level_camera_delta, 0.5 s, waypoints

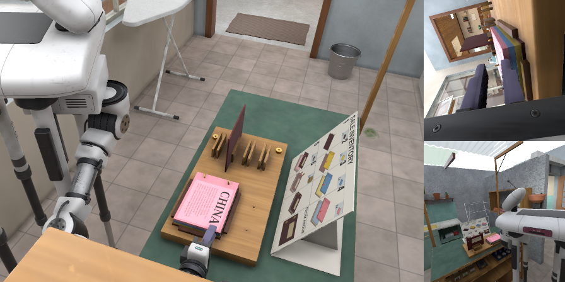R 46 836 597, 33 11 94, -3 99 -11, 19. Camera 916, 4 65 76, 100 -6 0

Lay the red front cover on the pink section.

R501456523491498464515
